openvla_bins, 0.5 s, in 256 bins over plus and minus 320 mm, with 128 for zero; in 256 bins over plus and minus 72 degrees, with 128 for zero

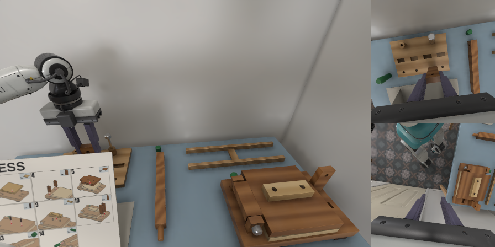R 356 156 128, 0 83 56, -11 -56 82, 50. L -304 86 539, 0 83 56, 99 -6 9, 39. Base. Camera 529, 0 -83 -56

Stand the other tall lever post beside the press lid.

128 128 128 128 128 128 100 128 128 128 128 128 128 58 128 128 122
